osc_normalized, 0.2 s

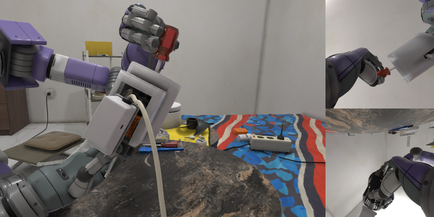R 702 108 240, 55 46 69, -41 88 -26, 76, tips 23 4 124, 22 95 126, 4 95 125, -12 94 122. L 731 169 394, 93 -32 -19, 25 91 -34, 19, tips 12 -30 124, 24 -63 125, 6 -64 125, -10 -43 55. Camera 960 -124 375, -60 77 -23, 79 62 2

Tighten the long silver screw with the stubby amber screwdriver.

[0.000, 0.000, 0.000, 0.000, 0.000, 0.000, -0.26, 0.000, 0.000, 0.000, 0.000, 0.000, 0.000, 0.000, 0.000, 0.000, 0.000, 0.000, 0.000, 0.000, 0.008, -0.006, -0.063, -0.098, -0.260, 0.91, 0.000, 0.000, 0.000, 0.000, 0.000, 0.000, 0.000, 0.000, 0.000, 0.000, 0.000, 0.000]
